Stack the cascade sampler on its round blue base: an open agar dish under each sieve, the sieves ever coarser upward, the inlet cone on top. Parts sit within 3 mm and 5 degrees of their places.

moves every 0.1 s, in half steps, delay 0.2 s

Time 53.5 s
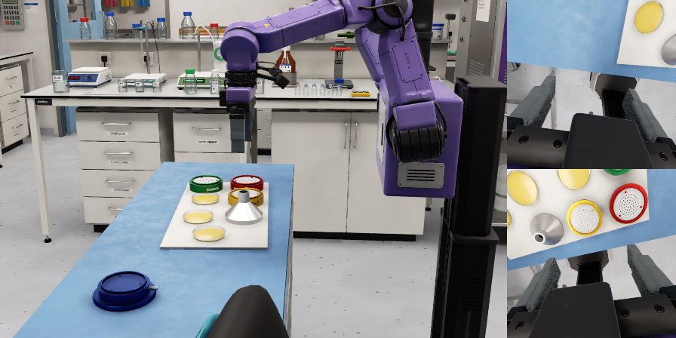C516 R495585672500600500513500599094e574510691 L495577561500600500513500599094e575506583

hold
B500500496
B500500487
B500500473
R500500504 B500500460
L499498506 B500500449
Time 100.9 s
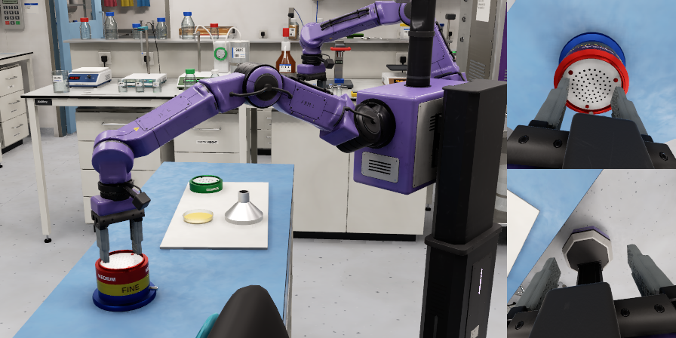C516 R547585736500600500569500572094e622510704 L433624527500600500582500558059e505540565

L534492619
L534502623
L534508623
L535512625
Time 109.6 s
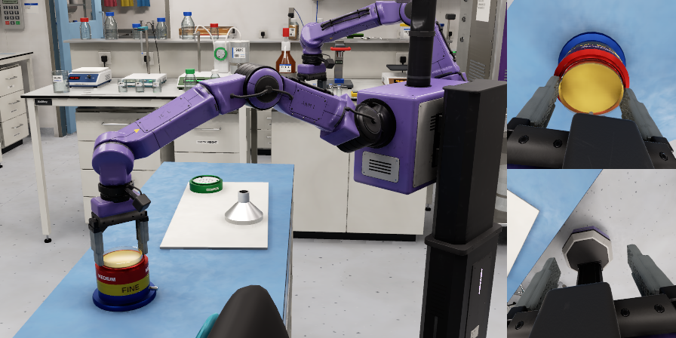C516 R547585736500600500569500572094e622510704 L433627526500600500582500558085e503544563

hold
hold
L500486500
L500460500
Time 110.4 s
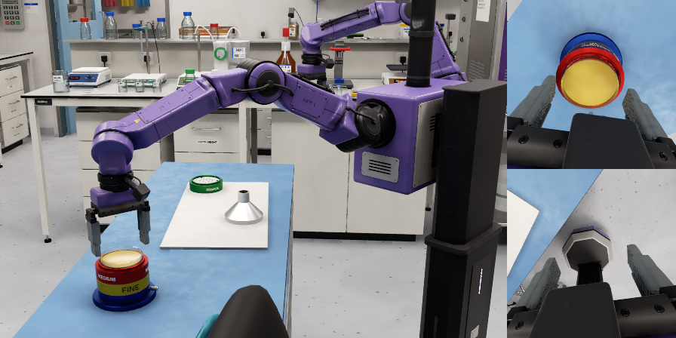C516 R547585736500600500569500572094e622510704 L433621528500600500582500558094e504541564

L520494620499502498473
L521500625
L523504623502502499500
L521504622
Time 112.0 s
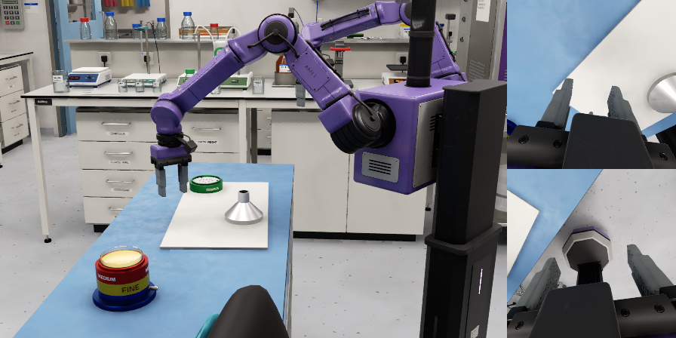C516 R547585736500600500569500572094e622510704 L448623621500600499584500554050e517521614

L521508622
L520508623502502499500
L521510622500502500500
L519510621500502500500e512532559
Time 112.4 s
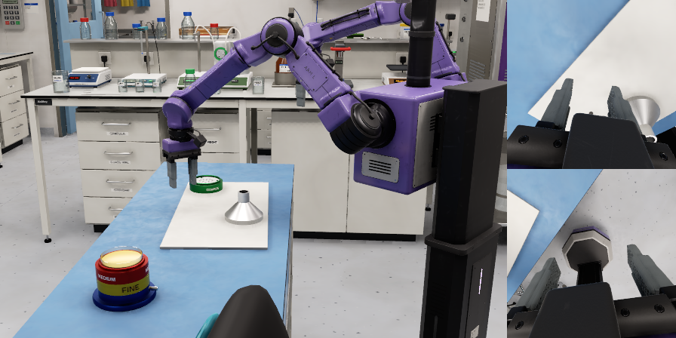C516 R547585736500600500569500572094e622510704 L452625644500600500585500553050e519524625

L520512620e511536557
L521512622502502499500e509542554
L521514622
L519516621503504501500
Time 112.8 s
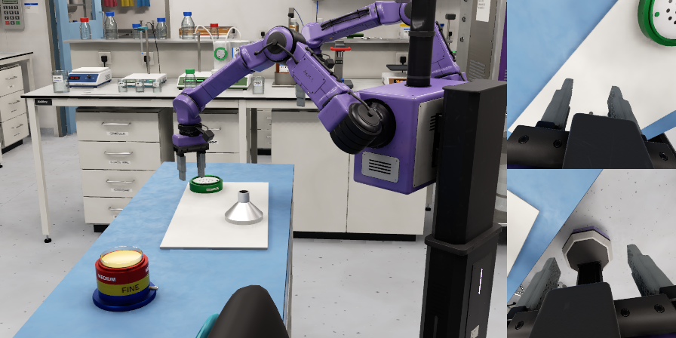C516 R547585736500600500569500572094e622510704 L456627667500600499585500552050e521531636

L519520618
L520524616
L517526601501502502500
L512528578
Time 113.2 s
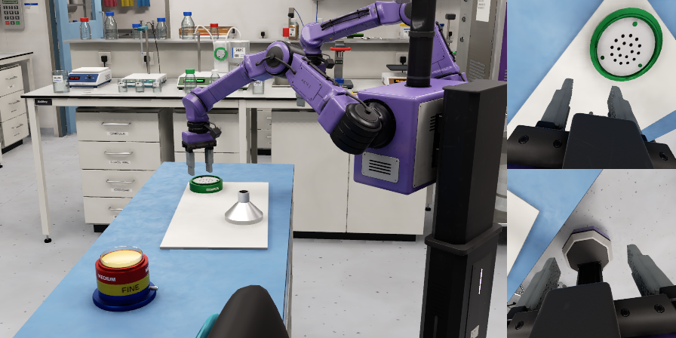C516 R547585736500600500569500572094e622510704 L459631690500600500586500550050e521542644

L507522548
L502512522
hold
hold
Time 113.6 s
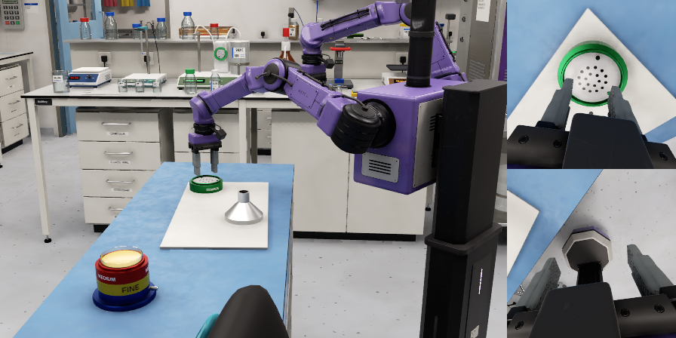C516 R547585736500600500569500572094e622510704 L461635701500600500587500550050e520551649

L499500498
hold
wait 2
L497500499
hold
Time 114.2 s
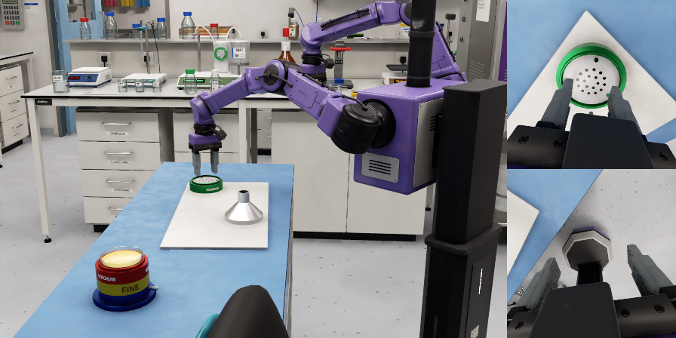C516 R547585736500600500569500572094e622510704 L461635701500600500587500550050e520551648

hold
hold
L500514500499502498500
L500528500499504498500
L501532502
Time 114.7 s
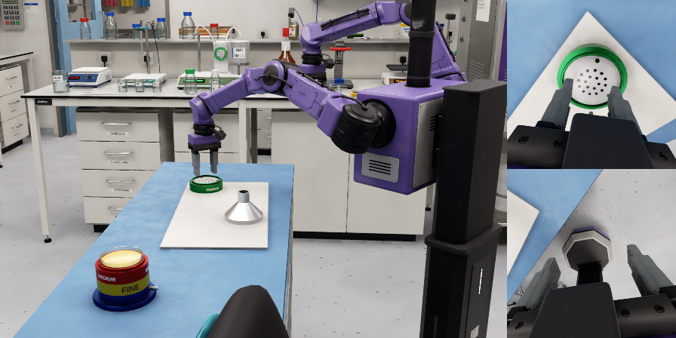C516 R547585736500600500569500572094e622510704 L461635701500600500587500550050e520552648

L501524502
hold
L502504499500500500522
hold
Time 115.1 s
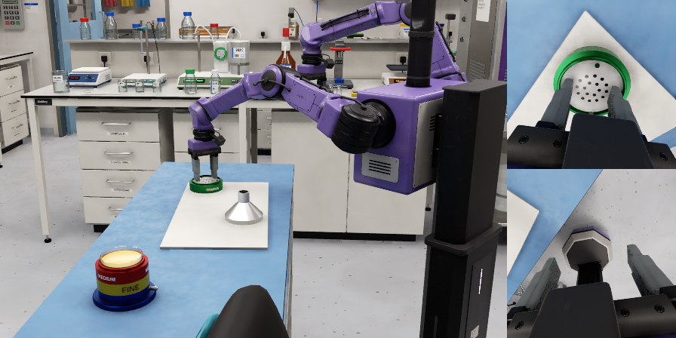C516 R547585736500600500569500572094e622510704 L461641701501600500588499548050e519555649

hold
hold
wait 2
L500496500
L500480500
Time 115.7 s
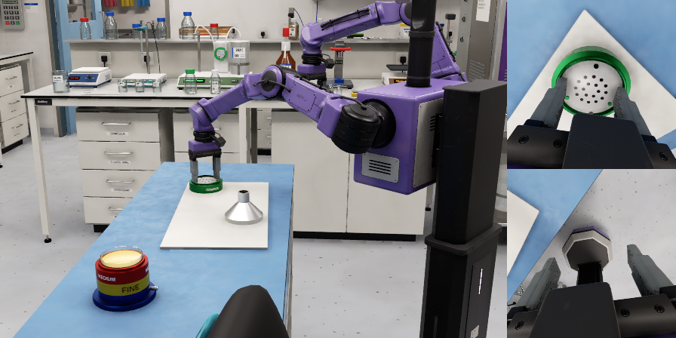C516 R547585736500600500569500572094e622510704 L461641701501600500588500548065e519555649

L500458500
L500440500
L502438499
L500456500
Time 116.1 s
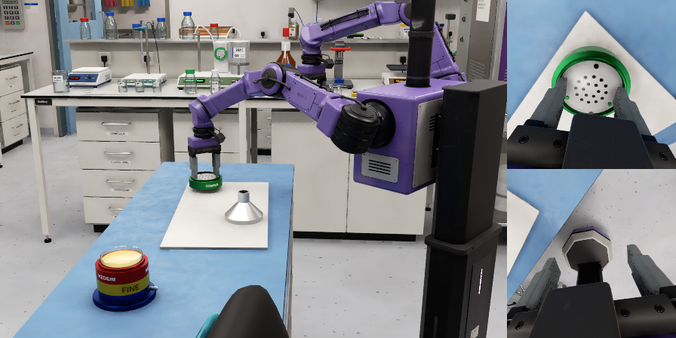C516 R547585736500600500569500572094e622510704 L461635701501600500588500548065e519552648

hold
L500496500
hold
hold
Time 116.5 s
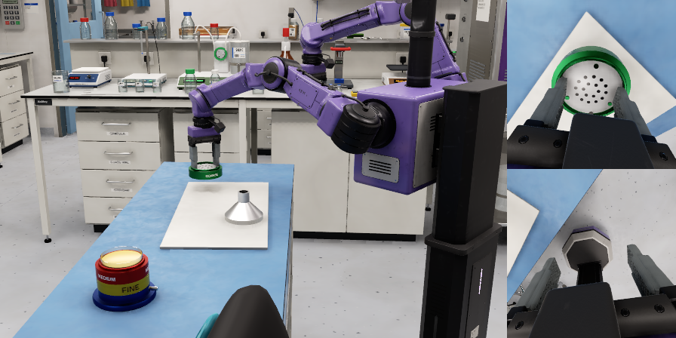C516 R547585736500600500569500572094e622510704 L461629701501600500588499548065e520550647

hold
L496490472
L490482440
L484476405e514430470
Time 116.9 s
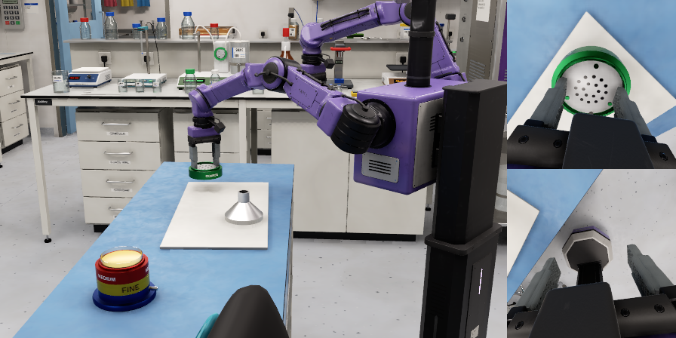C516 R547585736500600500569500572094e622510704 L461629701501600500588499548065e520550647

L482478388
L481480379
L480482377
L480486377
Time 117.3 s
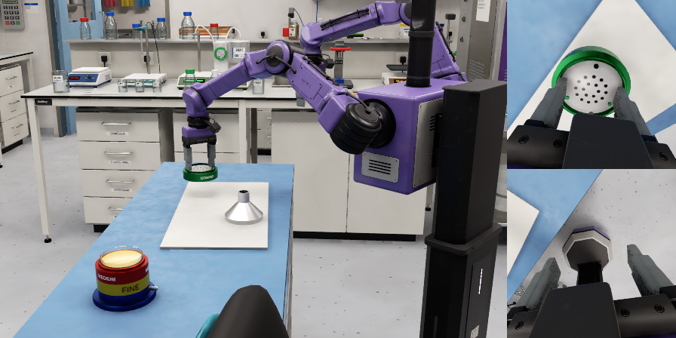C516 R547585736500600500569500572094e622510704 L457626681500600500588499548065e522535640

L480488377
L482488376498500501500
L482488376e495466448
L480488377e494472449
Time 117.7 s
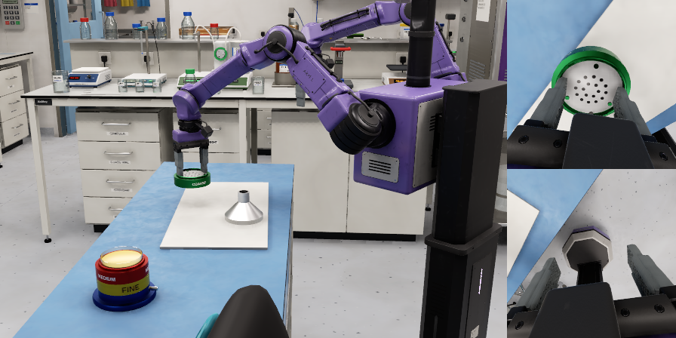C516 R547585736500600500569500572094e622510704 L454623658500600500588500548065e521526630

L480488377e490476447
L480488377e489478443
L479490375e488482441
L479490375e488486441
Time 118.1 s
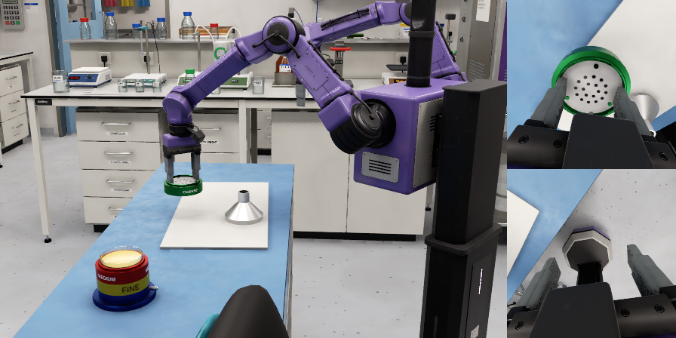C516 R547585736500600500569500572094e622510704 L450621634500600500588500548065e519521619

L480488377e488490441
L481488379e487492439
L481488379e487496439
L480488377e487500439
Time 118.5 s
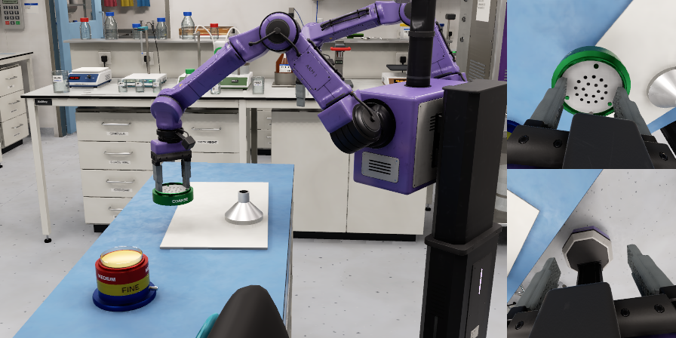C516 R547585736500600500569500572094e622510704 L446620611500600500588500548065e517519607

L480490377e487504439
L480490377e485508440
L480488377e484510439
L480488377e484514439
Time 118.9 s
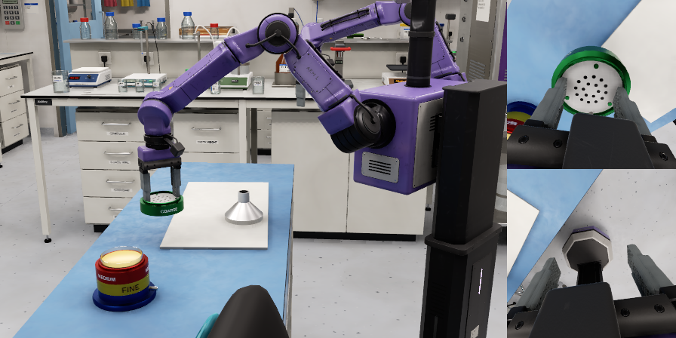C516 R547585736500600500569500572094e622510704 L443618588500600500588500548065e514520595

L480490377e484520439
L480490377e484526439
L480490377e484530439
L480492377e483534437
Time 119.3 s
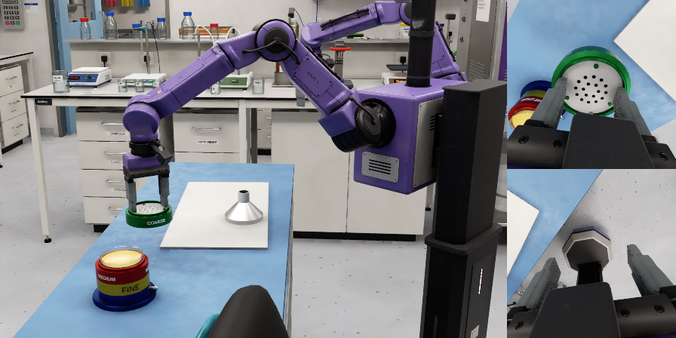C516 R547585736500600500569500572094e622510704 L439616564500600500588500548065e511523583

L480494377e481542441
L480496380e474550452
L481498386e473556455
L484502405e480552458
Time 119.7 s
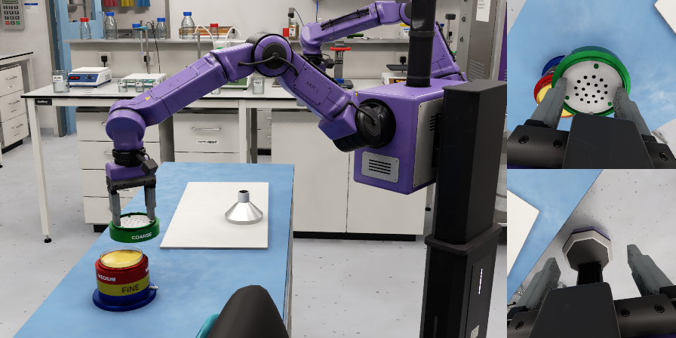C516 R547585736500600500569500572094e622510704 L435615541500600500588499548065e508531572

L489506431e486544464
L494504461e494526480
hold
hold
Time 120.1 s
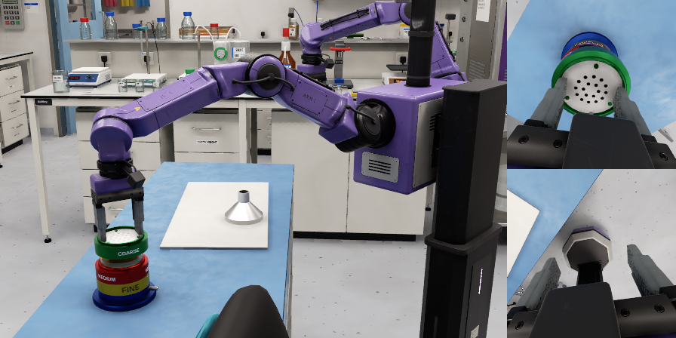C516 R547585736500600500569500572094e622510704 L433617526500600500588500548065e505540565

hold
hold
hold
hold
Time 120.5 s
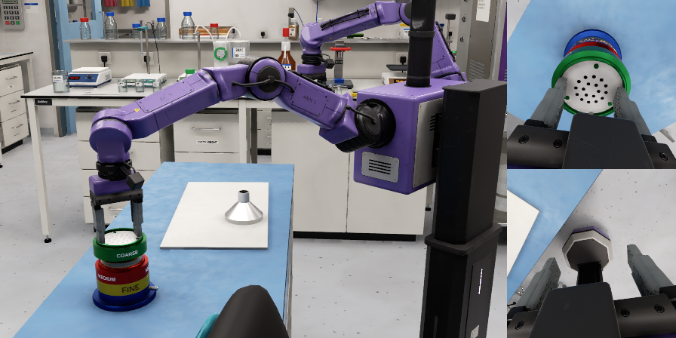C516 R547585736500600500569500572094e622510704 L433616526500600500588500548065e505540565

hold
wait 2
L501510502
L501524502
L503530501
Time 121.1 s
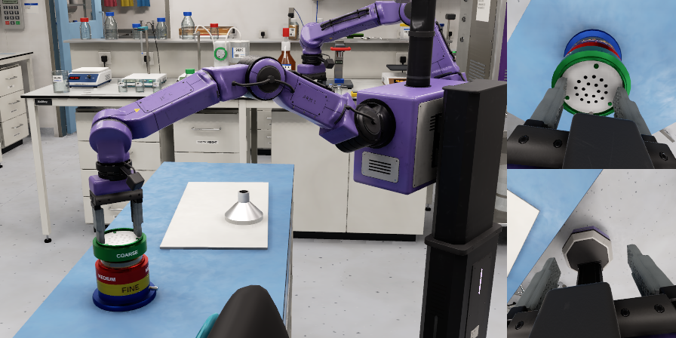C516 R547585736500600500569500572094e622510704 L433616526500600500588500548065e505540565

L503526501
L501518502
L501510502
L501504502
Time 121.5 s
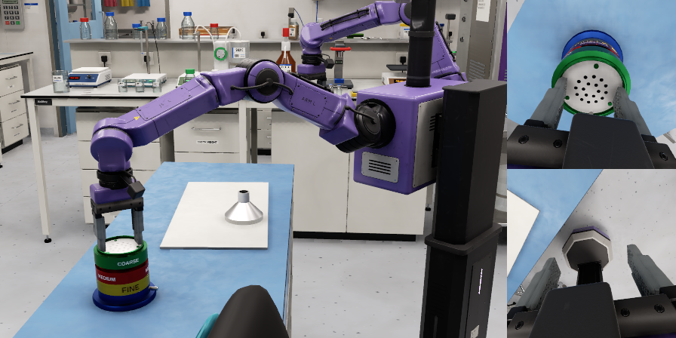C516 R547585736500600500569500572094e622510704 L433622526500600500588500548065e504542565

hold
hold
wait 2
L500500500501500502500
hold
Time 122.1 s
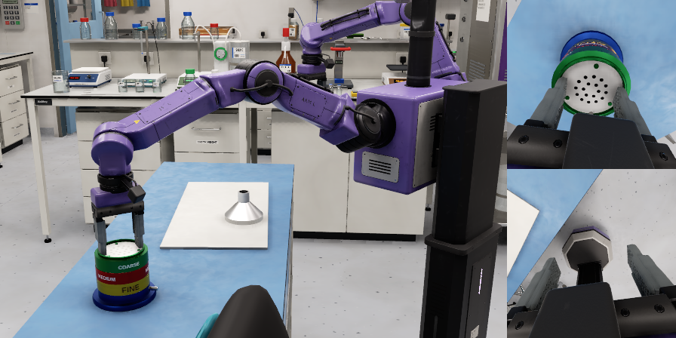C516 R547585736500600500569500572094e622510704 L433623527500600500588500548065e504542565

hold
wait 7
L500500500500500500505
L500500500500500500490
L500500500500500500490
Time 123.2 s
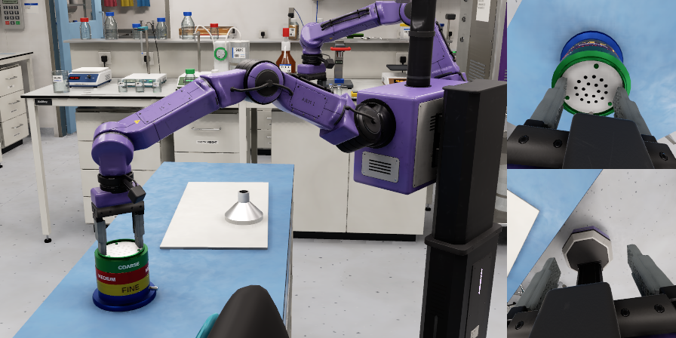C516 R547585736500600500569500572094e622510704 L433623527500600500588500548065e504542565

L500496500501500502504
L500474500
L503452505
L519446533
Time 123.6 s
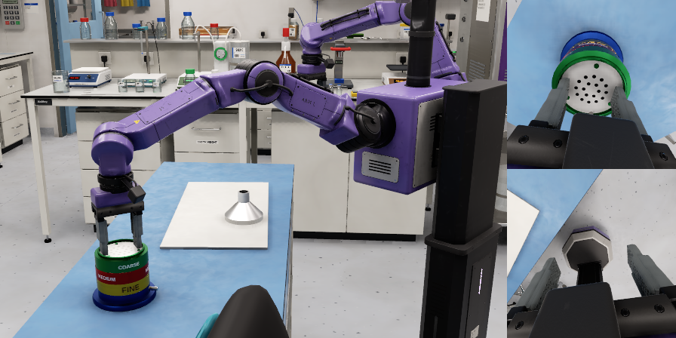C516 R547585736500600500569500572094e622510704 L433622527500600500588500548059e504541565

L538458566e524426563
L554474594e531416585
L562486607
L565494612
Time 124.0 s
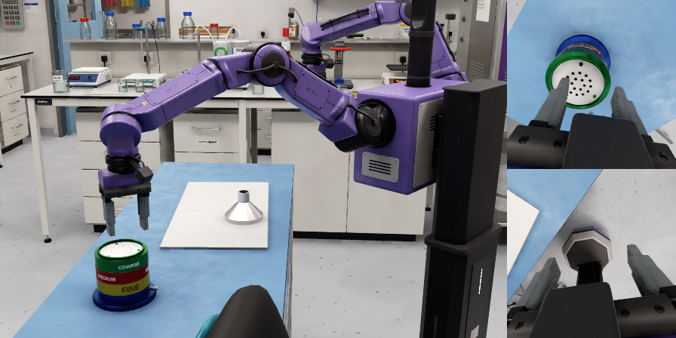C516 R547585736500600500569500572094e622510704 L439614537499600500588501548059e508529574

L567498614
L565502612
L567506614
L567506614
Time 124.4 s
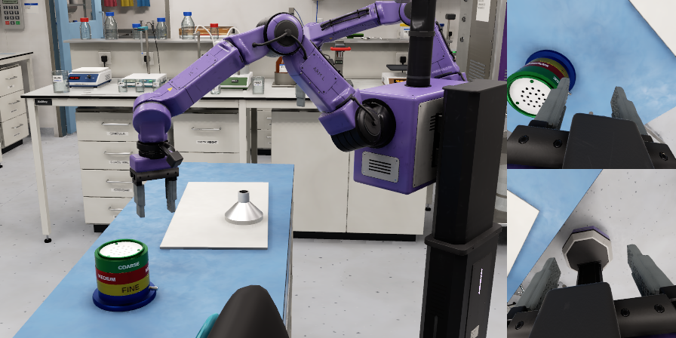C516 R547585736500600500569500572094e622510704 L451613558499600500588501548059e518517588

L565506615e552470569
L565506615
L567508614
L567508614
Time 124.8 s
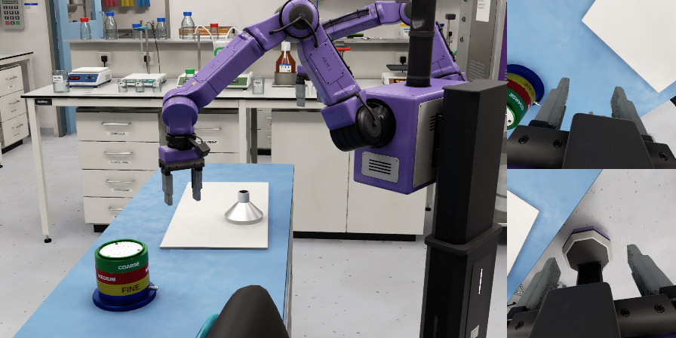C516 R547585736500600500569500572094e622510704 L461614576499600500588501548059e526512598

L567510614
L565510615e557494556
L565510615e557498556
L564512614e557502551
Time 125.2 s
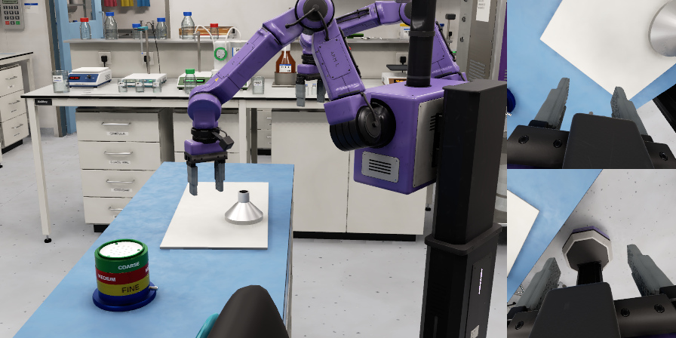C516 R547585736500600500569500572094e622510704 L474616600499600500588501548059e539508612

L565516612e555504545
L564520611
L561524606
L549526587e521506522
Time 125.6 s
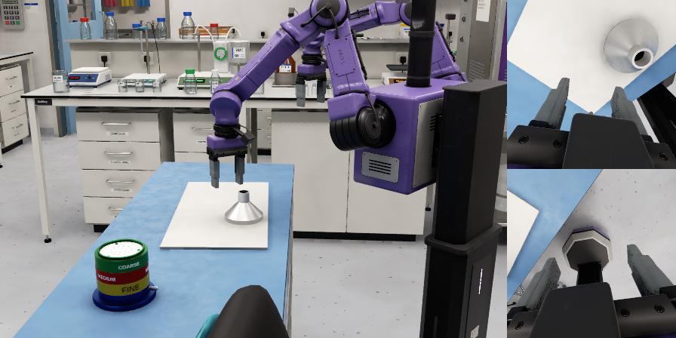C516 R547585736500600500569500572094e622510704 L486618621499600499588501548059e550508622

L536528563e502502506
L520520535e492500495
hold
hold
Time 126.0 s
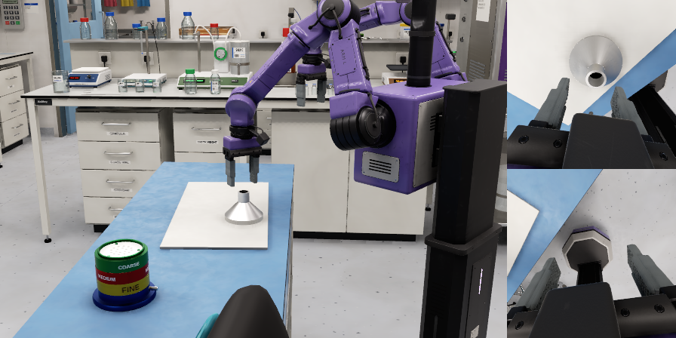C516 R547585736500600500569500572094e622510704 L493622634499600499588501548059e554509625

hold
hold
hold
hold
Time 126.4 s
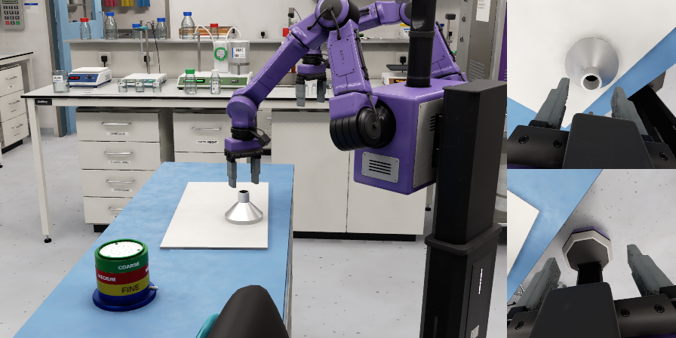C516 R547585736500600500569500572094e622510704 L494623635500600500588500548059e553509624

L498524501
L499548503499500498500
L499554503
L498540501
L499520498
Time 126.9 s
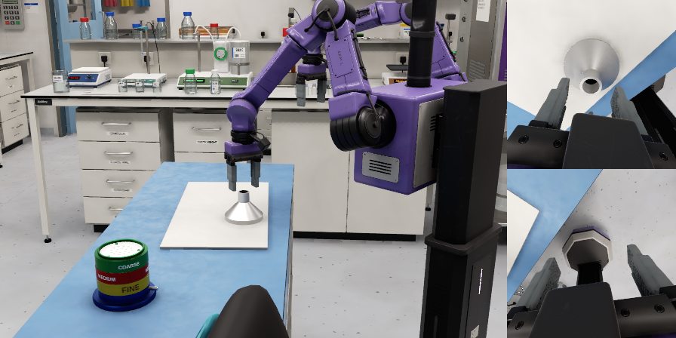C516 R547585736500600500569500572094e622510704 L494629635500600500588500548059e547511626

hold
hold
hold
L500500500500500500461
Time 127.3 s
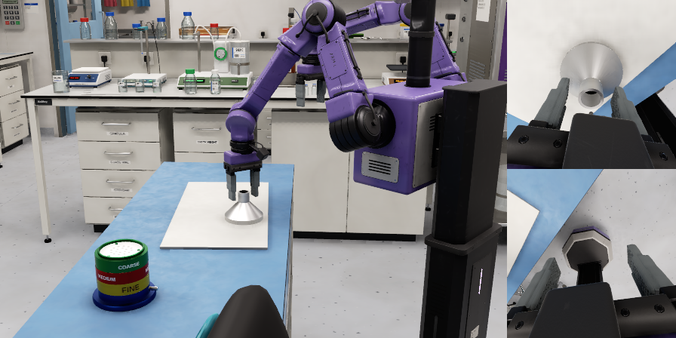C516 R547585736500600500569500572094e622510704 L493632635500600500588500548059e545512627

hold
hold
hold
hold
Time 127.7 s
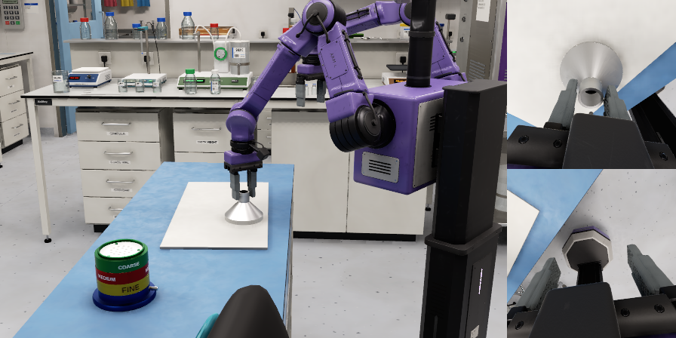C516 R547585736500600500569500572094e622510704 L493632635500600500588500548030e545512626

hold
L500488500
L500468500
L500450500
L501438502
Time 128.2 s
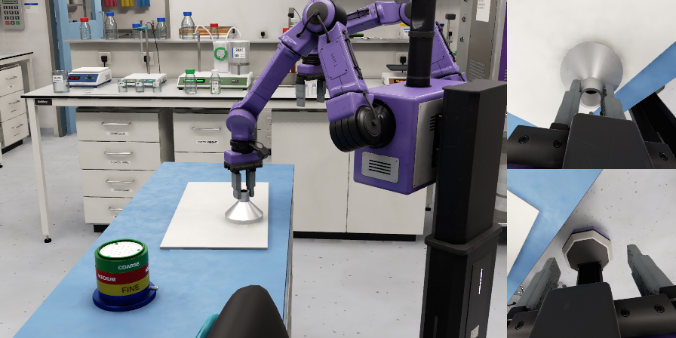C516 R547585736500600500569500572094e622510704 L493630635500600500588500548030e547511626

L500446500
L500468500
hold
hold
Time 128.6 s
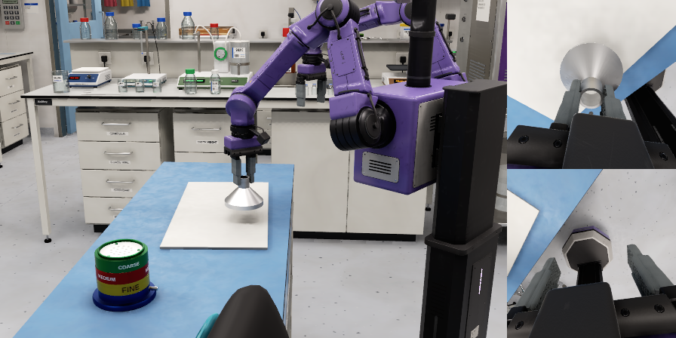C516 R547585736500600500569500572094e622510704 L493621635500600500588500548030e553509623

hold
hold
hold
hold
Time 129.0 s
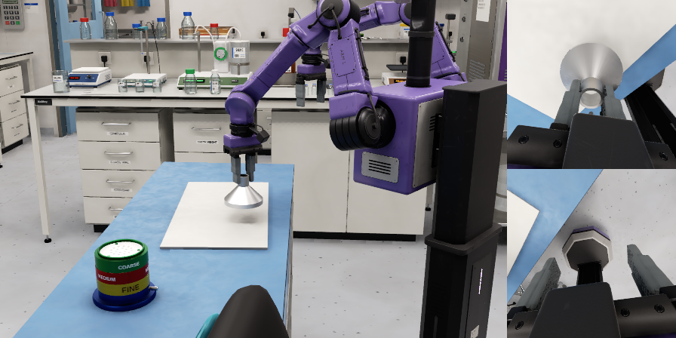C516 R547585736500600500569500572094e622510704 L493621635500600500588500548030e553509623

L503500501
hold
hold
hold
L489484479e502496496
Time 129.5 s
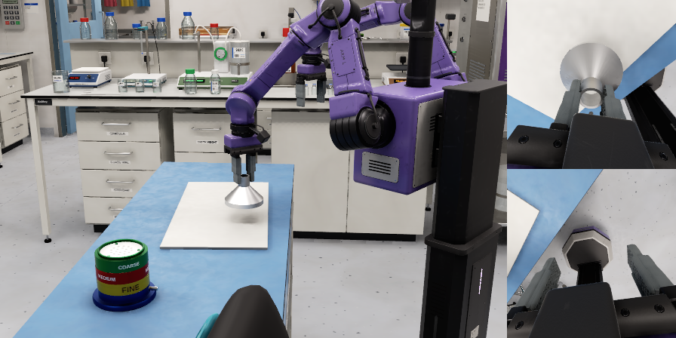C516 R547585736500600500569500572094e622510704 L494621635500600500588500548030e554509623

L475470454e499492484
L458462427e488490470
L449466409e475490461
L442472399e464492459
